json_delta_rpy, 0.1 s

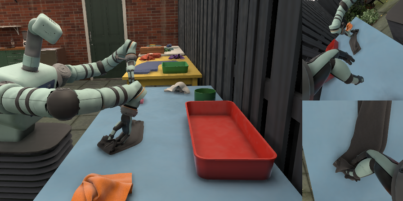R 492 -203 29, -65 -60 -47, 34 32 -88, 3, tips 14 31 104, 18 47 105, 4 47 104. L 511 254 152, 0 0 -100, -21 98 0, 50, tips 13 -8 105, 18 -71 105, 3 -71 105. Base. Camera 700 -1008 425, -6 96 -29, 100 5 -4

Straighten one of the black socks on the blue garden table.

{"right": {"grip": 0.24, "thumb": {"thumb_x": -0.5, "thumb_y": -3.2, "thumb_z": 0.3}, "index": {"index_x": 0.1, "index_y": 2.4, "index_z": 0.1}, "middle": {"middle_x": 0.0, "middle_y": 1.8, "middle_z": -0.3}}}
